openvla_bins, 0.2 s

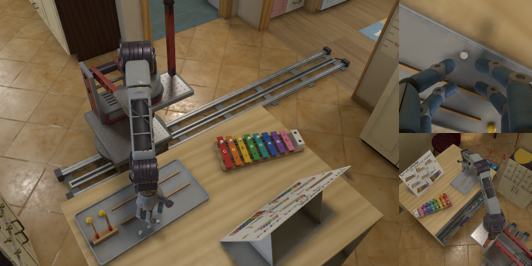R -168 283 1268, -2 67 74, -44 66 -61, 25, tips 19 -21 146, 18 20 147, -18 20 146, -18 -20 146. Base. Camera 1204, 2 -66 -75

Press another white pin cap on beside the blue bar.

128 132 132 128 128 128 44 128 129 128 128 126 128 128 127 128 128 129 128 128 128 128
